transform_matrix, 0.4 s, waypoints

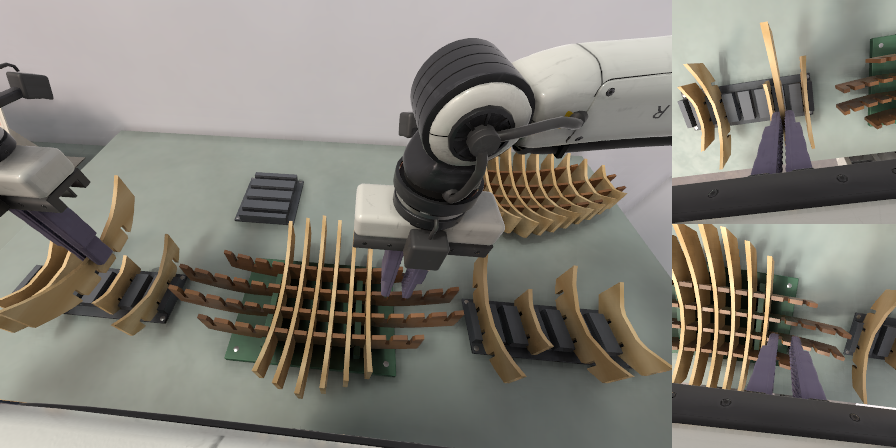R 326 -59 118, 0 0 -100, 0 -100 0, 17. L 325 364 140, 0 1 -100, 0 -100 -1, 5. Base. Camera 145 7 469, 62 6 -78, 9 -100 0
right matrix: 1.000 0.001 0.003 0.326 0.001 -1.000 0.001 -0.059 0.003 -0.001 -1.000 0.118; gripper: 0.017
left matrix: 1.000 0.000 0.002 0.325 0.000 -1.000 0.008 0.364 0.002 -0.008 -1.000 0.140; gripper: 0.005
base: 0.000 0.000 0.000

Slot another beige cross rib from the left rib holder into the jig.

right matrix: 1.000 0.001 0.001 0.325 0.001 -1.000 -0.002 -0.160 0.001 0.002 -1.000 0.119
left matrix: 1.000 0.000 0.000 0.326 0.000 -1.000 0.000 0.217 0.000 0.000 -1.000 0.140; gripper: 0.000
